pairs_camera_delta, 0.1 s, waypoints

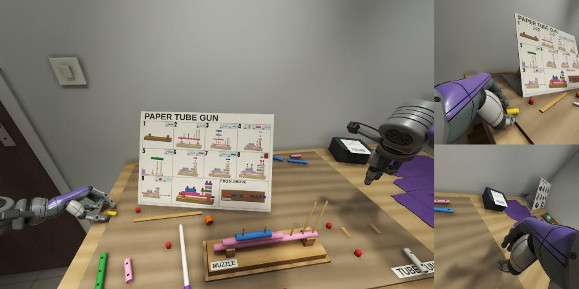R 438 93 482, 0 87 50, 80 -30 52, 26, tips 15 26 124, 24 68 125, 6 68 125, -10 40 66. L -331 200 513, 72 59 36, -17 66 -74, 11, tips 15 -28 124, 15 -65 126, 6 -44 74, -10 -40 66. Base. Head 7 30. Camera 457, 0 -86 -50

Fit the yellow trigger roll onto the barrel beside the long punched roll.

R: position x=-1 y=+0 z=+0 rotation rx=+0.2 ry=-0.4 rz=-0.1 grip=+1 thumb thumb_x=+0 thumb_y=+0 thumb_z=+0 index index_x=+0 index_y=+0 index_z=+1 middle middle_x=+0 middle_y=+0 middle_z=+1 ring ring_x=+0 ring_y=+0 ring_z=-1 | L: position x=+1 y=+3 z=+3 rotation rx=-0.5 ry=-0.2 rz=+0.4 grip=+1 thumb thumb_x=+0 thumb_y=+0 thumb_z=+0 index index_x=+0 index_y=+0 index_z=+0 middle middle_x=+0 middle_y=+0 middle_z=+0 ring ring_x=+0 ring_y=+0 ring_z=+0 | base forward=+0 left=+0 turn_left=+0.0
